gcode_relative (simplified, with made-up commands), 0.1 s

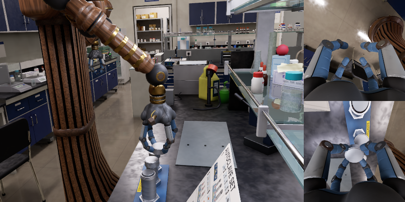R 367 -638 165, 0 1 -100, -48 88 1, 55, tips 0 -36 178, 36 1 177, 0 38 178, -38 0 178. L -56 635 284, 0 0 -100, 90 -43 0, 60, tips 0 40 179, 39 0 178, 0 -39 178, -39 0 178. Base. Camera 307 -1538 606, 4 96 -27, 100 -6 -4

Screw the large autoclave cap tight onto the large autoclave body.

T1 G91 G1 X-8.8 Y-21.8 Z3.1 A-0.2 B0.0 C3.3 S39.5
T2 G91 G1 X0.0 Y0.0 Z0.0 A0.0 B0.0 C0.0 S59.4
